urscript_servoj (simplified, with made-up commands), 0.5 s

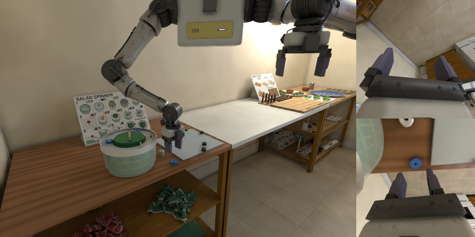R joints 34 34 -97 99 33 -66 29, 278 -141 85, 0 -1 -100, -79 61 0, 48. L joints 59 56 -64 119 75 -98 58, 445 270 445, 0 0 -100, 0 100 0, 94. Torso joints 632. Base. Camera 1057 28 498, -93 -17 -32, -18 98 -1
right: servoj([0.5924, 0.5971, -1.6933, 1.7314, 0.5806, -1.1514, 0.5127])
right: rq_move(126)
left: servoj([1.0318, 0.9736, -1.1152, 2.0715, 1.3108, -1.7074, 1.0122])
left: rq_move(0)
set_torso([0.632])
set_base([0.000, 0.000, 0.0000])

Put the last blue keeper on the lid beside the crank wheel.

right: servoj([0.5604, 0.5632, -1.6932, 1.6315, 0.5655, -1.0873, 0.4921])
